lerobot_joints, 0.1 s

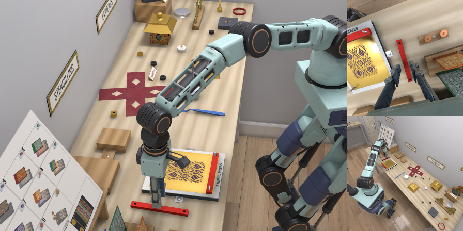R joints -21 67 19 44 -18 71 57, 639 314 56, 0 0 -100, 38 92 0, 32. Torso joints 357. Base. Camera 739 1319 1157, -11 -77 -63, -99 17 -3
{"j1.pos": -20.6, "j2.pos": 67.4, "j3.pos": 18.5, "j4.pos": 43.8, "j5.pos": -18.3, "j6.pos": 70.6, "j7.pos": 56.6, "grip.pos": 23, "t1.pos": 357.0, "forward.pos": 0.0, "left.pos": 0.0, "turn_left.pos": 0.0}

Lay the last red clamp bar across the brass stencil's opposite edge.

{"j1.pos": -20.7, "j2.pos": 69.2, "j3.pos": 18.1, "j4.pos": 44.0, "j5.pos": -18.4, "j6.pos": 68.5, "j7.pos": 56.7, "grip.pos": 23, "t1.pos": 357.1, "forward.pos": 0.0, "left.pos": -0.2, "turn_left.pos": 0.0}
